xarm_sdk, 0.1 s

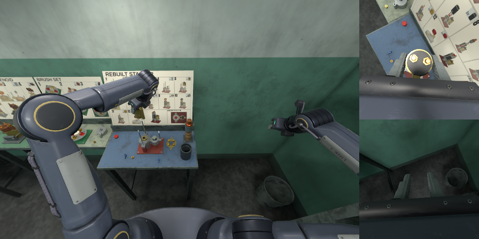R 484 -474 257, 56 -15 -82, -25 -97 0, 33. L 581 223 301, 28 44 -85, 85 -53 0, 49. Base. Head 0 45. Camera 54 -1 749, 71 0 -71, 0 -100 0
right.set_servo_cartesian([483.7, -474.3, 257.2, -180.0, -35.3, -14.8])
right.set_gripper_position(259)
left.set_servo_cartesian([581.4, 222.8, 300.9, 179.9, -31.3, 57.9])
left.set_gripper_position(379)
base.move(0.0, 0.0, 0.0)
head.move(0.1, 45.0)

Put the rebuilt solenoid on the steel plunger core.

right.set_servo_cartesian([483.4, -474.3, 257.3, -179.9, -35.3, -14.8])
left.set_servo_cartesian([579.5, 209.4, 304.3, 180.0, -31.3, 66.8])
left.set_gripper_position(304)
base.move(0.0, -0.1, 0.0)
